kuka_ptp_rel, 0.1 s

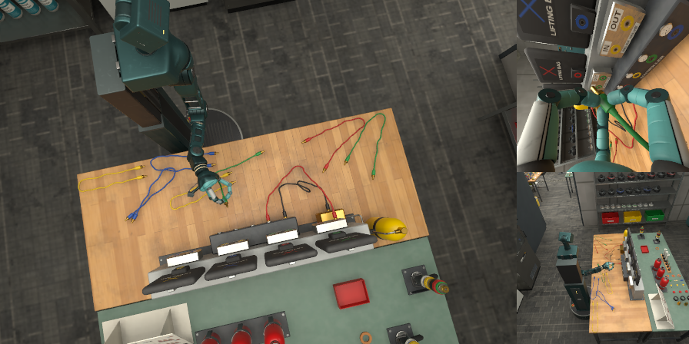R joints 98 -2 122 67 -22 144, 128 -489 244, 43 -85 -31, 19 42 -89, 15, tips 0 -13 134, 14 8 136, -15 9 136. Torso joints 639. Base. Camera 253 -566 1482, 3 14 -99, 98 -21 0

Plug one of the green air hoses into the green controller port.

PTP_REL {A1 -1.90, A2 0.80, A3 -4.92, A4 0.86, A5 5.45, A6 -4.54}
GRIP(0.0)
SET_index({index_x 0.0, index_y 1.0, index_z 0.0})
